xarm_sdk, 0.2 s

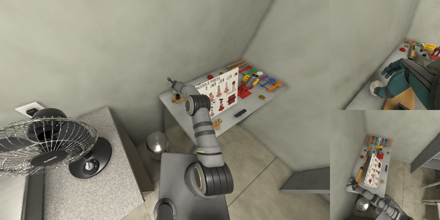R 736 103 84, 43 35 -83, 64 -77 0, 36, tips 13 15 104, 18 63 106, 3 63 105. Base. Head 3 54. Camera 14 163 736, 59 3 -81, 5 -100 0
arm.set_servo_cartesian([736.0, 103.4, 84.1, -179.8, -33.6, 39.4])
arm.set_gripper_position(377)
arm.move_thumb(12.8, 14.9, 104.5)
arm.move_index(18.0, 63.2, 105.5)
arm.move_middle(3.4, 63.3, 105.0)
base.move(0.0, 0.0, 0.0)
head.move(2.9, 54.1)

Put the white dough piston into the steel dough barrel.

arm.set_servo_cartesian([742.3, 100.7, 81.6, -180.0, -33.9, 39.5])
arm.set_gripper_position(380)
arm.move_thumb(13.0, 14.9, 104.5)
arm.move_index(18.0, 63.4, 105.5)
arm.move_middle(3.2, 62.9, 105.7)
base.move(0.0, -0.1, 0.0)
head.move(2.8, 54.0)
